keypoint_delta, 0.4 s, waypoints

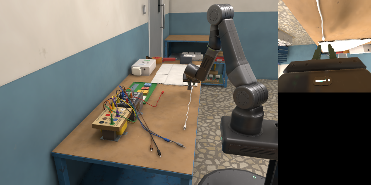R 347 561 1522, 18 64 74, -97 0 24, 23. Base. Camera 628, -1 38 93, 100 3 0

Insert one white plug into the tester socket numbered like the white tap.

R511538545505501496506501498
